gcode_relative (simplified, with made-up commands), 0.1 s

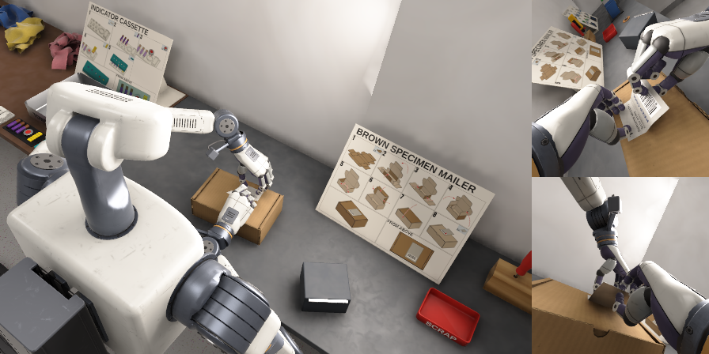R 515 67 116, 87 17 -47, 48 -5 87, 0, tips 18 38 106, 19 50 108, 6 45 63, -10 43 56, -22 42 51. L 575 81 92, 0 0 -100, -14 99 0, 31, tips 16 -23 124, 21 -70 125, 4 -69 125, -12 -71 121, -27 -73 109. Base. Camera -204 -427 1134, 59 35 -73, 57 -82 6

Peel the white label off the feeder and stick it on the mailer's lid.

T1 M100 (thumb) -1.2 -3.2 1.1
T1 M100 (index) -0.5 2.0 1.5
T2 G91 G1 X0.0 Y0.0 Z0.0 A0.0 B0.0 C0.0 S31.5
T2 M100 (thumb) -0.9 0.3 1.0
